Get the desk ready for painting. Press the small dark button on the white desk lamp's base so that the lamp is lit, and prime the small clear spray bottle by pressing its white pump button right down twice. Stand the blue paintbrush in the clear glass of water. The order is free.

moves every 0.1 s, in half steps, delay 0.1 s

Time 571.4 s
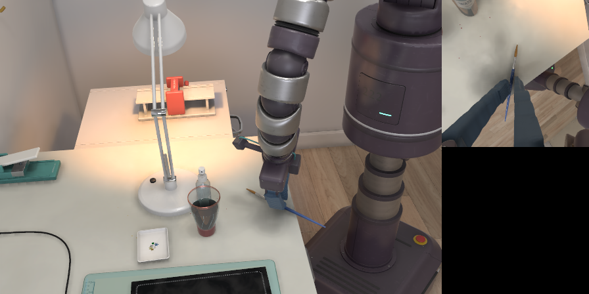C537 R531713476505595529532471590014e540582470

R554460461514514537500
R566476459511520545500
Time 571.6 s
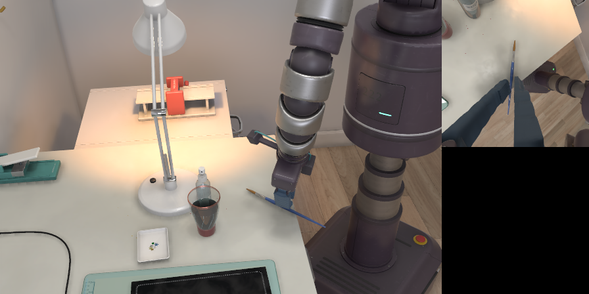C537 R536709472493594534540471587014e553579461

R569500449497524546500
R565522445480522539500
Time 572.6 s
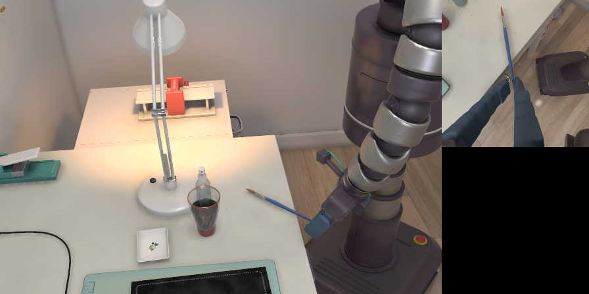C537 R548725461467591526562500579014e586595447

Re486496497
hold
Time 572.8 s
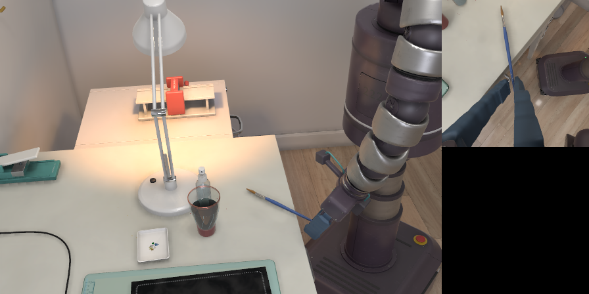C537 R548725461467591526562500579014e584595447

hold
hold
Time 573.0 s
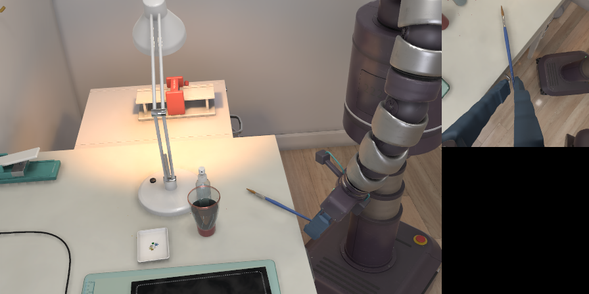C537 R548725461467591526562500579014e584595447

hold
R501496503500500500486
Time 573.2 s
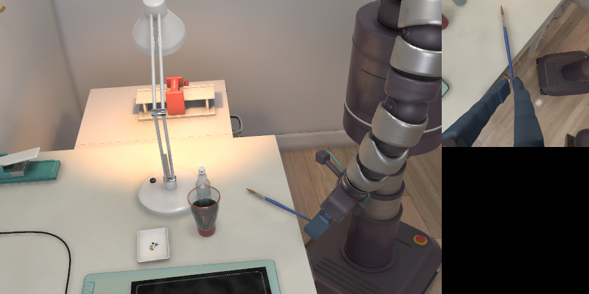C537 R548725461467591526562500579014e584595447

hold
hold
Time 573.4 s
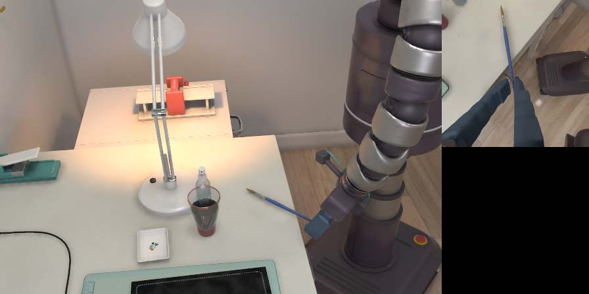C537 R548725461467591526562500579003e584595447

hold
hold
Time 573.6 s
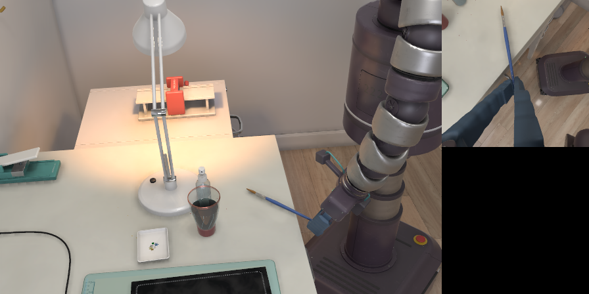C537 R548725461467591526562500579003e584595447

hold
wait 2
R499492502
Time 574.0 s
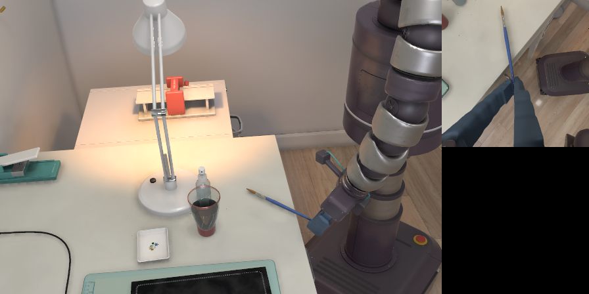C537 R548725461467591526562500579003e584595447

R497478501498500499500
R491456500496506500500
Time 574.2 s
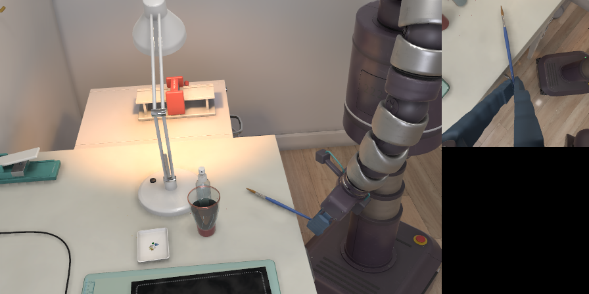C537 R548723461468591525562500579003e584593447

R479428493488516500500
R464408487481528501500
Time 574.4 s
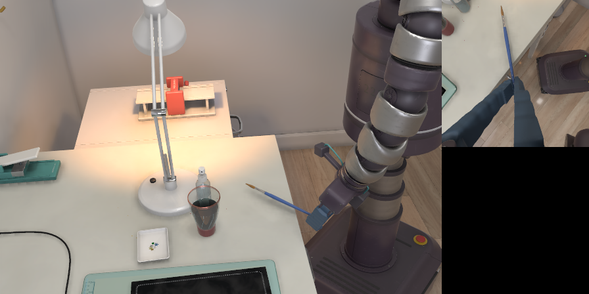C537 R547718461468592524564503577003e584590448

R450400484472540501500
R438396479466548499500
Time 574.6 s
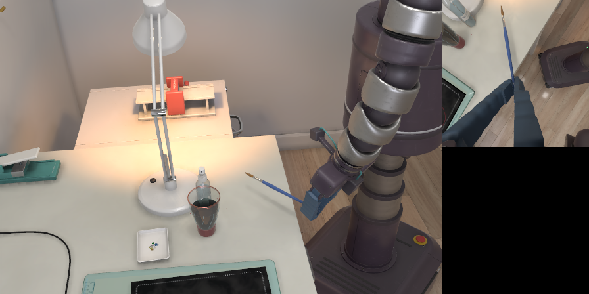C537 R542708459470594519573509568003e580580451

R431398476463548500500
R428398476462550502500
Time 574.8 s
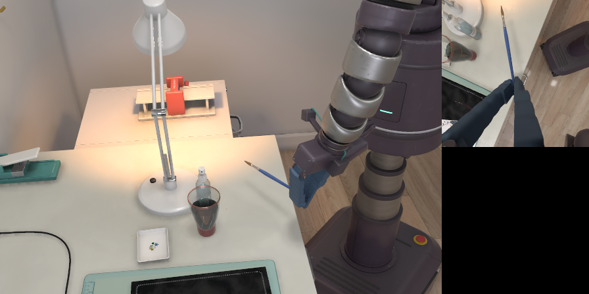C537 R536697457474596512584517552003e572568458

R428396478461550501500
R425394479460548503500
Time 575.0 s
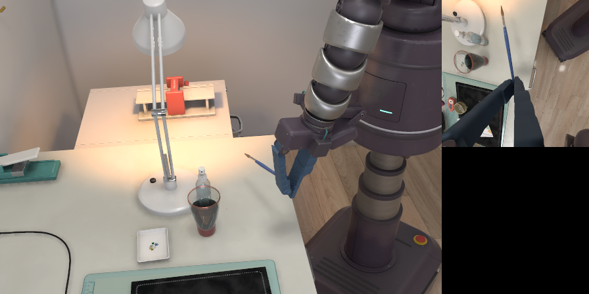C537 R528686453475597502592523532003e566557466

R424398481460546503500
R421396477458546502500
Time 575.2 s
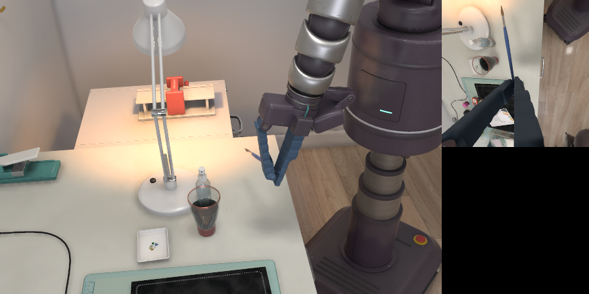C537 R520675451473596492595527512003e560548475

R420398479456544501500
R418398479455544503500
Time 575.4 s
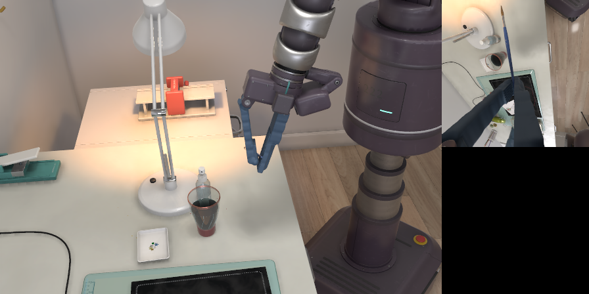C537 R511664448471594482596528491003e556541484

R415404480455544503500
R407410478454542504500
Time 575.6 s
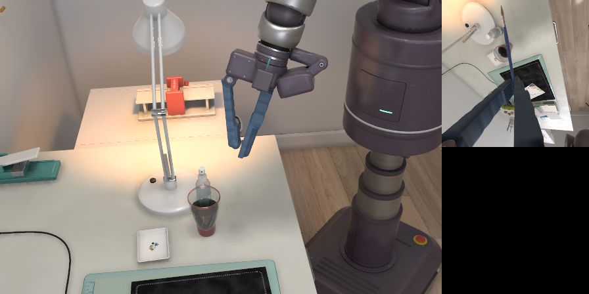C537 R502654446467590472592525471003e553535492

R400420479450538507500
R395438483451536510500
